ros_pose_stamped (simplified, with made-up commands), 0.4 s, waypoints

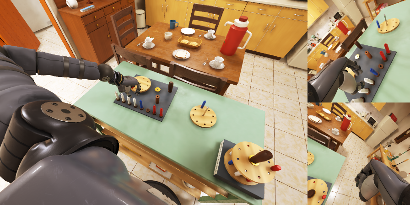R 529 -275 406, 0 0 -100, 100 0 0, 0, tips 21 44 80, 18 48 125, 6 44 75, -10 40 66, -23 39 60. L 412 436 123, 0 0 -100, -97 23 0, 22, tips 15 -29 124, 24 -65 125, 7 -65 126, -10 -40 66, -21 -39 60. Base. Head 39 52. Camera 107 47 672, 48 38 -79, 63 -78 0
right_pose: {position: {x: 0.5291, y: -0.2747, z: 0.4059}, orientation: {x: -0.707, y: -0.707, z: 0.000, w: 0.000}}
right_gripper: {position: 0.0000}
right_thumb: {thumb_x: 0.0212, thumb_y: 0.0441, thumb_z: 0.0802}
right_index: {index_x: 0.0176, index_y: 0.0476, index_z: 0.1245}
right_middle: {middle_x: 0.0062, middle_y: 0.0436, middle_z: 0.0747}
right_ring: {ring_x: -0.0101, ring_y: 0.0402, ring_z: 0.0664}
right_little: {little_x: -0.0226, little_y: 0.0392, little_z: 0.0598}
left_pose: {position: {x: 0.4117, y: 0.4363, z: 0.1231}, orientation: {x: -0.622, y: 0.783, z: -0.001, w: 0.001}}
left_gripper: {position: 0.0215}
left_thumb: {thumb_x: 0.0149, thumb_y: -0.0285, thumb_z: 0.1239}
left_index: {index_x: 0.0238, index_y: -0.0648, index_z: 0.1253}
left_middle: {middle_x: 0.0066, middle_y: -0.0653, middle_z: 0.1255}
left_ring: {ring_x: -0.0096, ring_y: -0.0404, ring_z: 0.0658}
left_little: {little_x: -0.0214, little_y: -0.0392, little_z: 0.0596}
base: {forward: 0.0000, left: 0.0000, turn_left: 0.000}
head: {pan: 0.678, tilt: 0.915}

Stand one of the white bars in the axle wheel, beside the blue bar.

right_pose: {position: {x: 0.5301, y: -0.2750, z: 0.4054}, orientation: {x: -0.707, y: -0.707, z: 0.000, w: 0.000}}
right_thumb: {thumb_x: 0.0209, thumb_y: 0.0438, thumb_z: 0.0804}
right_index: {index_x: 0.0173, index_y: 0.0480, index_z: 0.1241}
right_middle: {middle_x: 0.0064, middle_y: 0.0430, middle_z: 0.0748}
right_ring: {ring_x: -0.0102, ring_y: 0.0406, ring_z: 0.0669}
right_little: {little_x: -0.0223, little_y: 0.0383, little_z: 0.0605}
left_pose: {position: {x: 0.4095, y: 0.4377, z: 0.0992}, orientation: {x: -0.622, y: 0.783, z: 0.000, w: -0.001}}
left_gripper: {position: 0.0217}
left_thumb: {thumb_x: 0.0151, thumb_y: -0.0291, thumb_z: 0.1239}
left_index: {index_x: 0.0238, index_y: -0.0649, index_z: 0.1253}
left_middle: {middle_x: 0.0065, middle_y: -0.0651, middle_z: 0.1256}
left_ring: {ring_x: -0.0096, ring_y: -0.0404, ring_z: 0.0657}
left_little: {little_x: -0.0211, little_y: -0.0394, little_z: 0.0591}
base: {forward: 0.0001, left: 0.0000, turn_left: 0.000}
